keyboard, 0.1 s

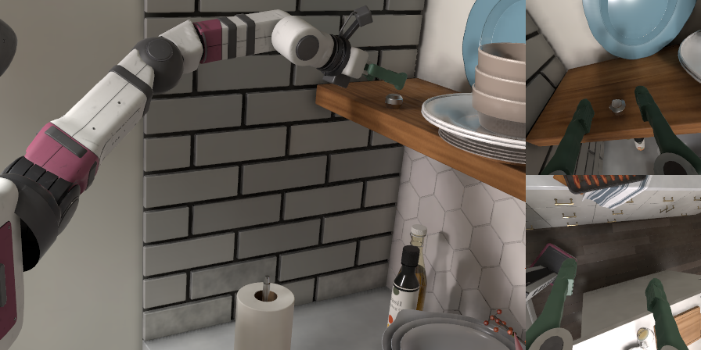R -208 345 356, 41 90 -15, 6 -19 -98, 100. L 235 269 1301, 79 34 52, 55 0 -84, 62. Camera 863, 2 34 94, 100 -6 0

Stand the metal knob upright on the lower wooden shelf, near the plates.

L> a7 r10 s4
